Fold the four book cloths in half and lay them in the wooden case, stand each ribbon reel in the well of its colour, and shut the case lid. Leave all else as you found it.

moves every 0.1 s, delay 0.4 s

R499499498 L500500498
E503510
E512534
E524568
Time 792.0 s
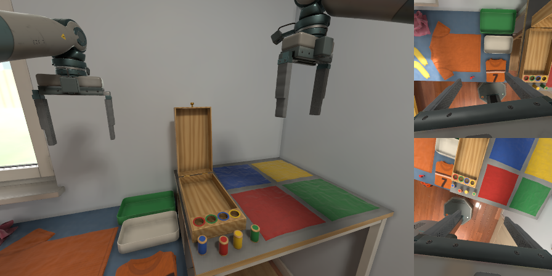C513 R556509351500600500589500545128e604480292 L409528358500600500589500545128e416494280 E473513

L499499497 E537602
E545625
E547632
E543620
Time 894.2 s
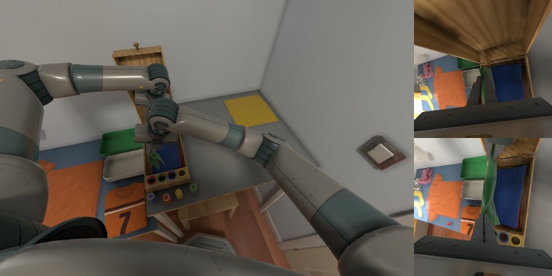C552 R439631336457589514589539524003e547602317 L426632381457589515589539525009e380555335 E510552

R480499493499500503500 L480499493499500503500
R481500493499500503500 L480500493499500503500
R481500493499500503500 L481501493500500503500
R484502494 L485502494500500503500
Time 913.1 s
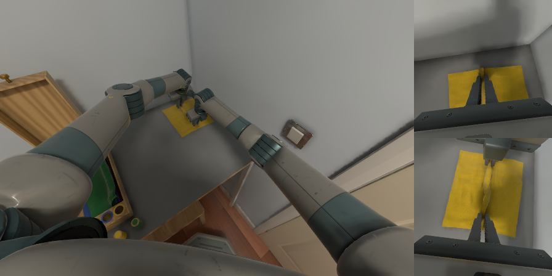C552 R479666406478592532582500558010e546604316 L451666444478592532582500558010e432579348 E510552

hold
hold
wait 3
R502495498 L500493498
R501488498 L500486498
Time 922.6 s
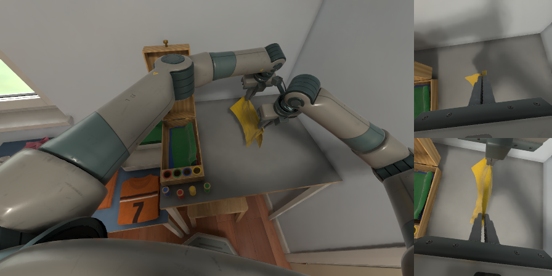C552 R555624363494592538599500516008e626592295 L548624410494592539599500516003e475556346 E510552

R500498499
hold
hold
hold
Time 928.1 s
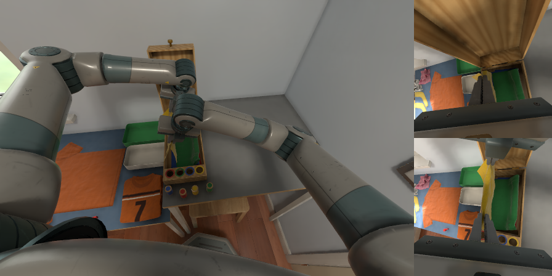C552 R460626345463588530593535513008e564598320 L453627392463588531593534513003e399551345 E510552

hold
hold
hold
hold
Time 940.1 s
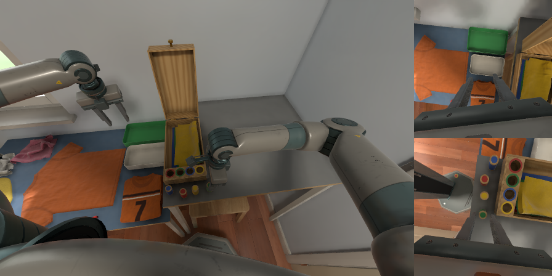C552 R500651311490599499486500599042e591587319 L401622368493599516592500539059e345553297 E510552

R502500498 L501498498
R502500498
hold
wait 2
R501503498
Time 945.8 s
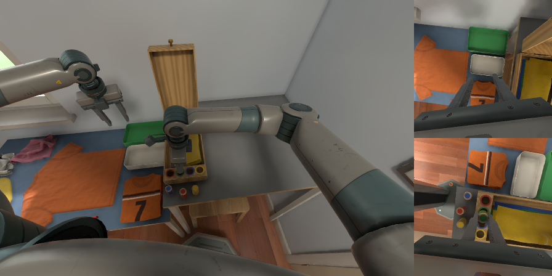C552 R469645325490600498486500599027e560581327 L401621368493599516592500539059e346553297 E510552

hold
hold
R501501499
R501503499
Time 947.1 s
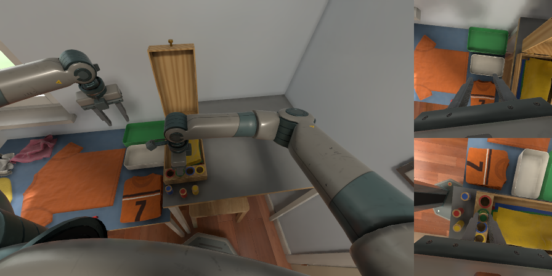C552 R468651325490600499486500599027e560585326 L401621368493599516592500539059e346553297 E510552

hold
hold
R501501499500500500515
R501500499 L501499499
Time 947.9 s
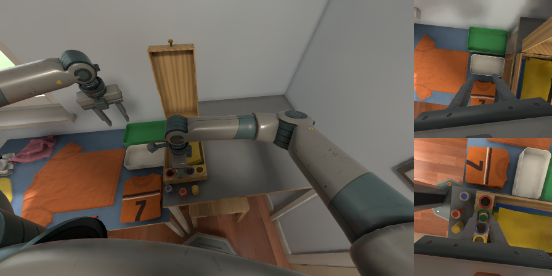C552 R468654325490599499486500599042e560586326 L401622368493599516592500539059e345553297 E510552

R500483499
R500480499
R500480499
R501482499
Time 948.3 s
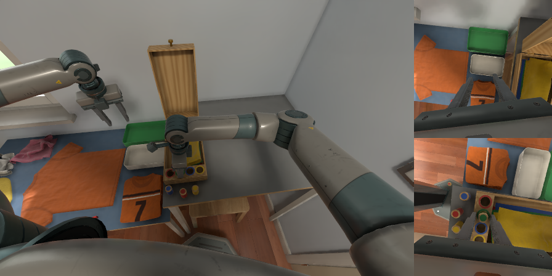C552 R468653325490599499486500599042e560586326 L402621368493599516592500539059e346553297 E510552

hold
R501493498
R501497498
hold
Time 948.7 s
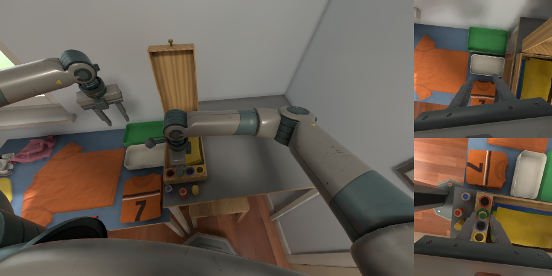C552 R468647325490599499486500599042e560583327 L401622368493599516592500539059e346553297 E510552

hold
hold
R502499495
R503498491
R504498487
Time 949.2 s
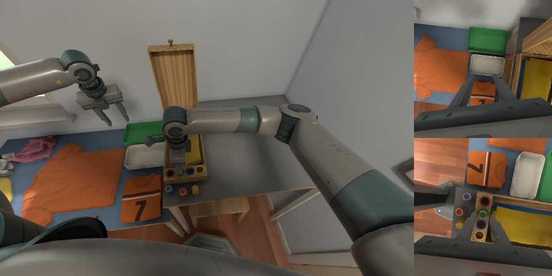C552 R468645325490599499486500599042e560582327 L402622368493599516592500539059e346553297 E510552

R504498485
R505498482
R505498481
R506499479
R506499478
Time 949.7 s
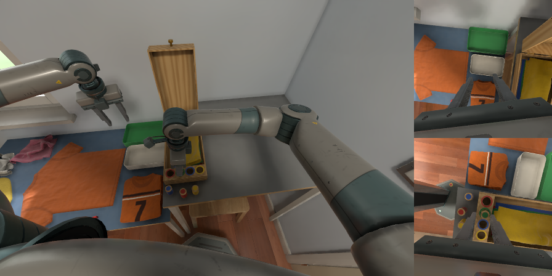C552 R469645323490599499486500599042e560582327 L402622368493599516592500539059e346553297 E510552

R507501476
R507502475
R507505474
R506508475
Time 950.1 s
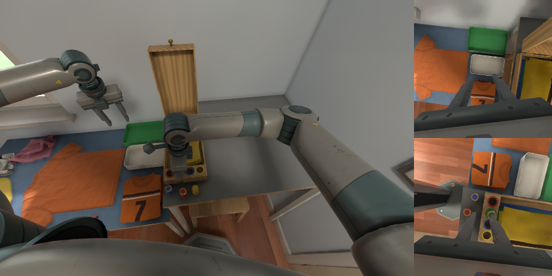C552 R470645317490599499486500599042e561583327 L402622368493599516592500539059e346553297 E510552

R506511478
R505514483
R504517488
R503520492
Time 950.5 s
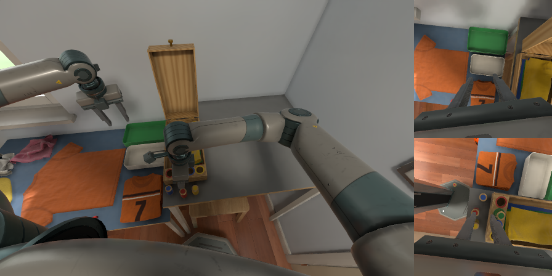C552 R472646310490599499486500599042e562585326 L401622368493599516592500539059e346553297 E510552

R502521494
R501521496
R501519498
R501517499
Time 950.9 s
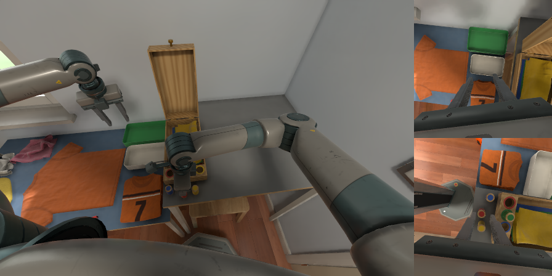C552 R473650305490599499486500599042e562588325 L401622368493599516592500539059e346553297 E510552

R501514499
R501512498
R501508499
hold
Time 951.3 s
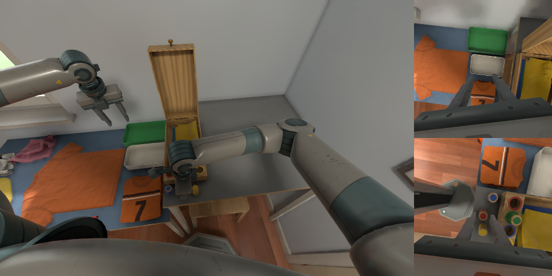C552 R473657304490599499486500599042e563592323 L401622368493599516592500539059e346553297 E510552

hold
hold
hold
hold
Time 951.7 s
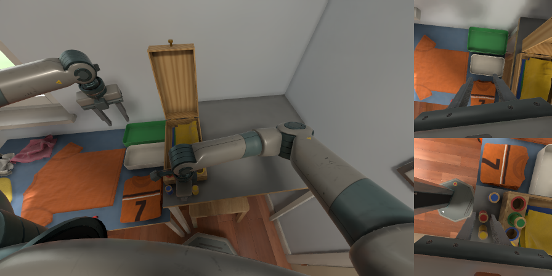C552 R473661304490599499486500599042e563595322 L401622368493599516592500539059e346553297 E510552

R500499498500500500495
hold
R500499498500500500495
R501499499
R501499499500500500495
hold
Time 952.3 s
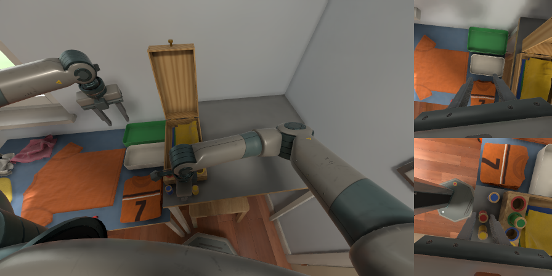C552 R473661304490599499486500599037e563595322 L401622368493599516592500539059e346553297 E510552

R501499499500500500495
hold
R501499499500500500495
hold
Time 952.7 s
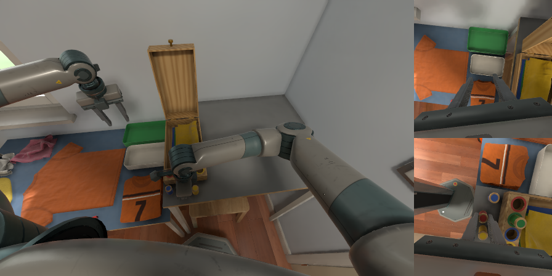C552 R473661304490599498486500599027e563595322 L401622368493599516592500539059e345553297 E510552

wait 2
R501495499
R501490499
R501485499
R500482499
R500480499
R500478499
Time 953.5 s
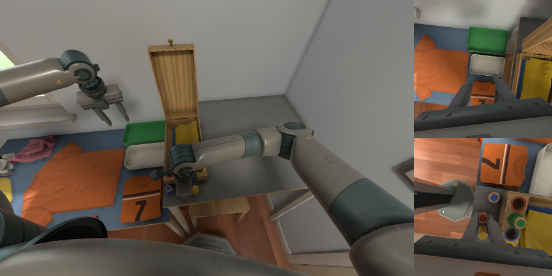C552 R473660304490599498486500599027e563594322 L401622368493599516592500539059e346553297 E510552

R499476500
R498475502
R496474505
R493474508
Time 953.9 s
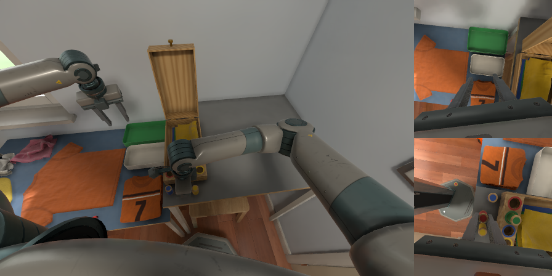C552 R473655304490599498486500599027e563592323 L401622368493599516592500539059e346553297 E510552

R491476511
R488479515
R486483517
R483487520
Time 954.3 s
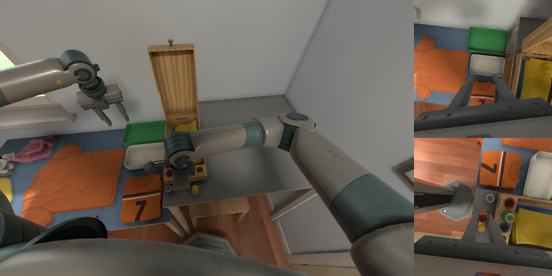C552 R472647306490599498486500599027e561587326 L401622368493599516592500539059e345553297 E510552

R482491522
R481496523501500501500
R482500522
R483503521
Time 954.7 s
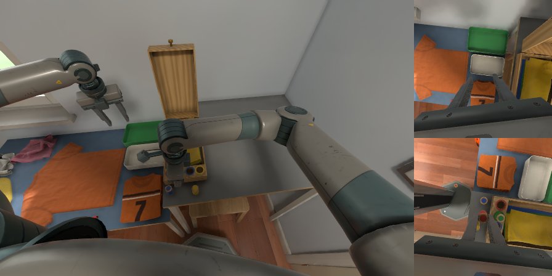C552 R468642310490600498486501599027e558583327 L401622368493599516592500539059e346553297 E510552

R486504518
R488506514
R492509510
R495512507
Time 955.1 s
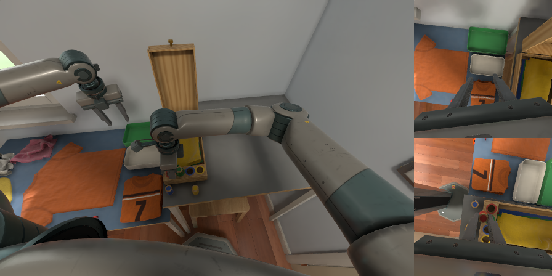C552 R462641318490599498486500599027e554581327 L402622368493599516592500539059e346553297 E510552

R497514504
R499515502
R499511500
hold
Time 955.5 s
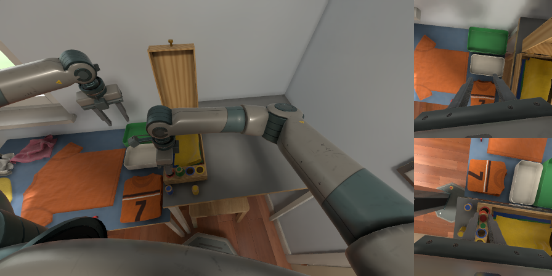C552 R458643322490599498486500599027e550581327 L402622368493599516592500539059e346553297 E510552

hold
hold
hold
hold
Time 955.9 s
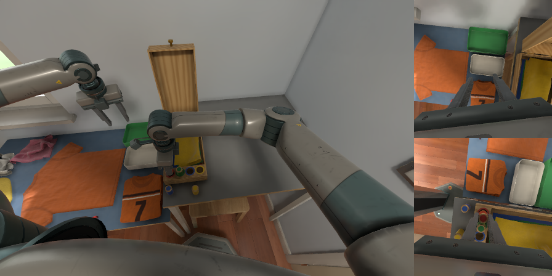C552 R458647324490599499486500599027e550583326 L402622368493599516592500539059e346553297 E510552

hold
hold
R501499500
hold
hold
R501498499
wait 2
R501501498
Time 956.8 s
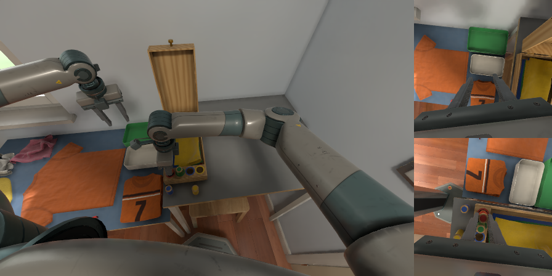C552 R457648324490599499486500599027e549584326 L402622368493599516592500539059e346553297 E510552

R501503498
R501505499
R501507499
R501508499
R501509498
R501508498
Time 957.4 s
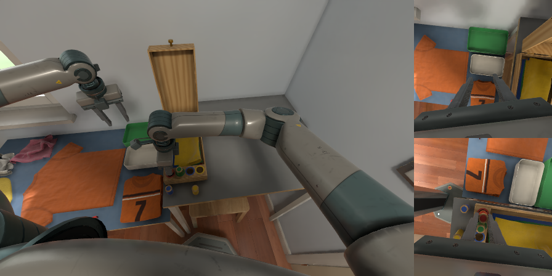C552 R457648324490599499486500599027e549584326 L402622368493599516592500539059e346553297 E510552

R501508498
R501507499
R501506499e499500500
hold
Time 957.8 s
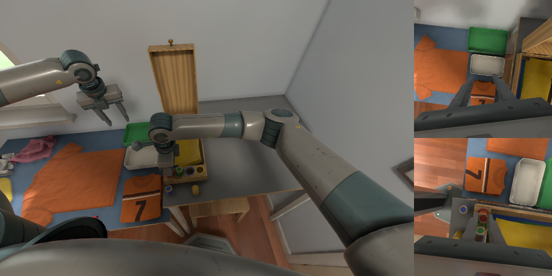C552 R457650324490599499486500599027e550585326 L402622368493599516592500539059e346553297 E510552

hold
hold
hold
R501500499500500500510
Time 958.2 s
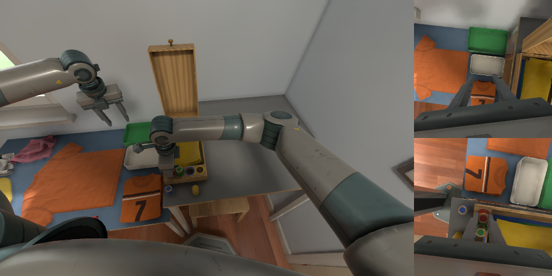C552 R457653324490599499486500599027e550587325 L402622368493599516592500539059e346553297 E510552

R501499499
hold
hold
hold
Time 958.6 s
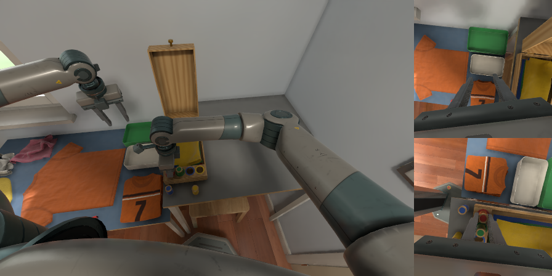C552 R457653324490599499486500599027e550586326 L402621368493599516592500539059e346553297 E510552

R501498498
R501495499
R501491499
R501486499
R501482498
R500480498
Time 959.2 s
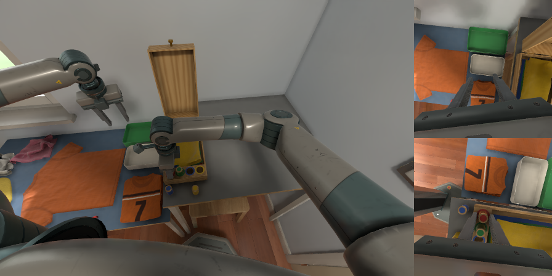C552 R457653324490599499486500599037e550586326 L402621368493599516592500539059e346553297 E510552

R500480498
R501484499
hold
hold
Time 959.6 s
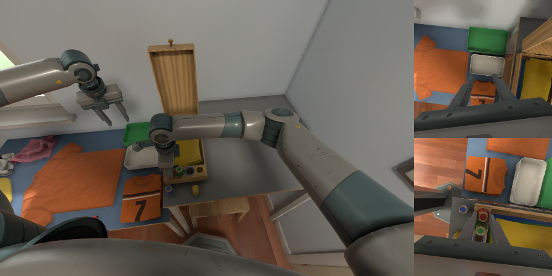C552 R458650324490599499486500599037e550584326 L402621368493599516592500539059e346553297 E510552

hold
hold
R501499495
R501498491
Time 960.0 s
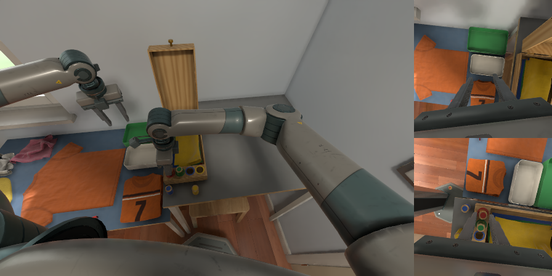C552 R457645324490599499486500599037e550581327 L402621368493599516592500539059e346553297 E510552

R501498487
R501498484
R501498482
R501499480
R501500478
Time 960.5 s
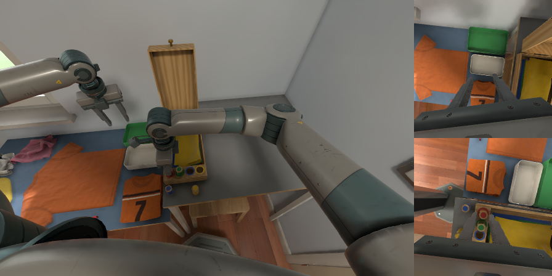C552 R458645323490599499486500599037e550581327 L402621368493599516592500539059e346553297 E510552

R501501477
R502504477
R502507478
R502510481
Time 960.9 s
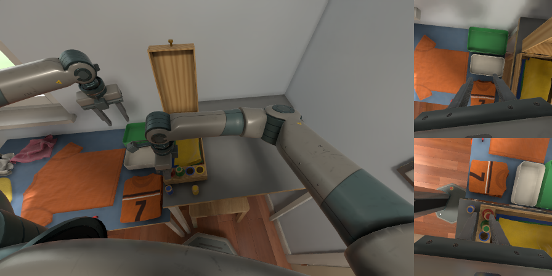C552 R458644318490599499486500599037e549582327 L402621368493599516592500539059e346553297 E510552

R501512485
R501513489
R501514493
R501514495
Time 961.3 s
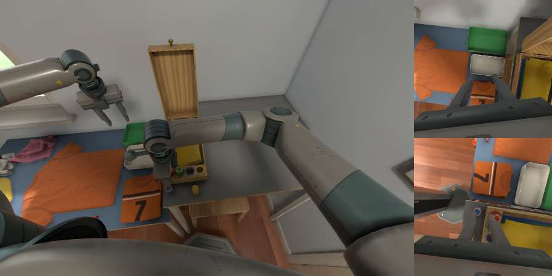C552 R458646312490599499486500599037e549584326 L402621368493599516592500539059e346553297 E510552

R501513497
hold
hold
R501501499
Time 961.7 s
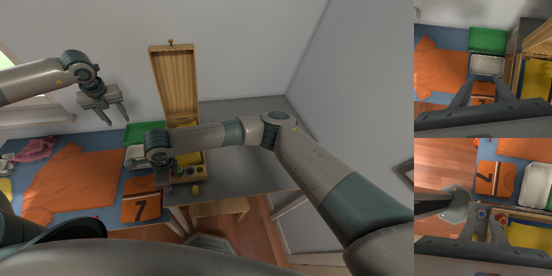C552 R458650308490599499486500599037e548587325 L402621368493599516592500539059e346553297 E510552

hold
hold
hold
R501501498
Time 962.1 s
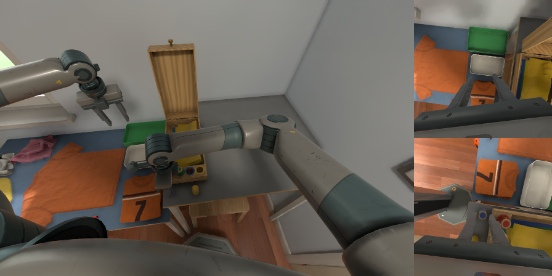C552 R458653307490599498486500599037e548589324 L402621368493599516592500539059e346553297 E510552

R501503498
R501506498
R501508499
R501510499
R501511499
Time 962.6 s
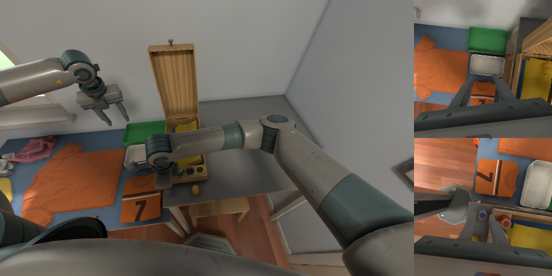C552 R458654307490599499486500599037e548589324 L402621368493599516592500539059e346553297 E510552

R501511498
R501510498
R501509498
R501507499
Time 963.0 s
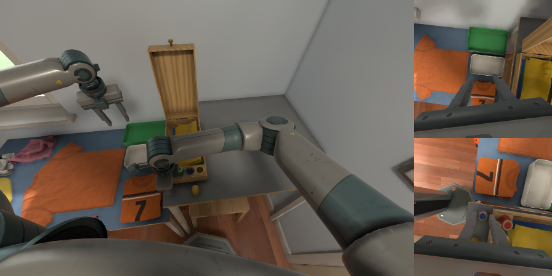C552 R458656307490599499486500599037e548591324 L402621368493599516592500539059e346553297 E510552

R501505499
hold
hold
R501499498500500500495
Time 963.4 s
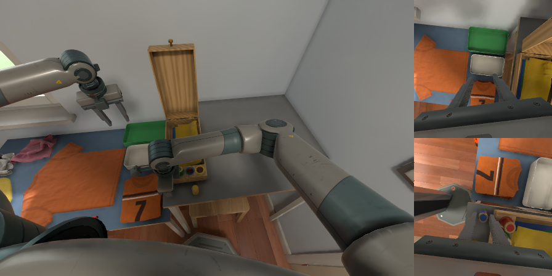C552 R458660307490599498486500599037e549593323 L402621368493599516592500539059e346553297 E510552

hold
R501499498500500500495
R500499499
R500499499500500500495
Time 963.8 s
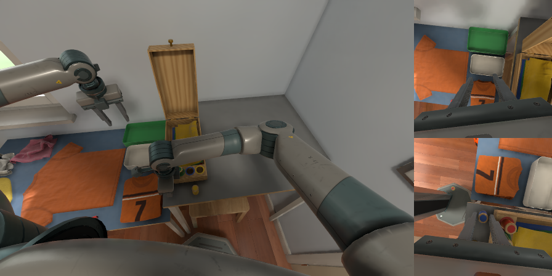C552 R458661307490599499486500599036e549593322 L402621368493599516592500539059e346553297 E510552

hold
R501499499500500500495
hold
hold
R501494499
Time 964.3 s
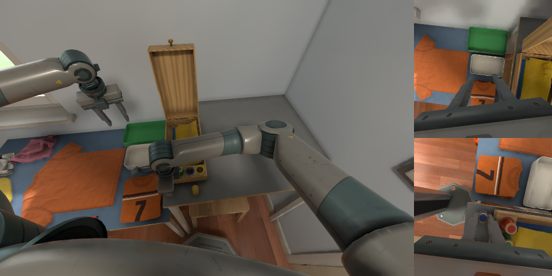C552 R458661307490599498486500599027e549593322 L402621368493599516592500539059e346553297 E510552

R501490499
R501484499
R501482498
R501480499
R501478499
R503476499
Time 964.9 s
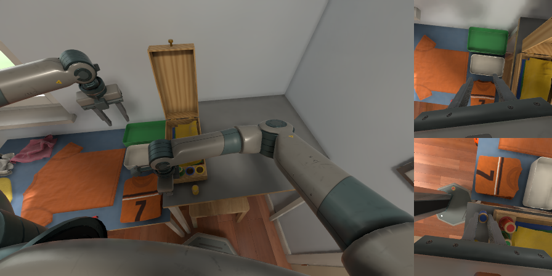C552 R458659307490599498486500599027e549593323 L402621368493599516592500539059e346553297 E510552

R507475500
R512474501
R516475503
R519478504
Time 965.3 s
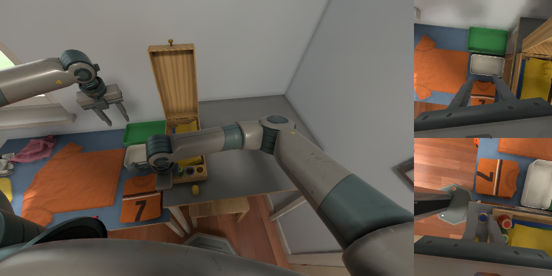C552 R458653307490599498486500599027e548590324 L402621368493599516592500539059e346553297 E510552

R522481506
R525485509
R526487512
R527490515
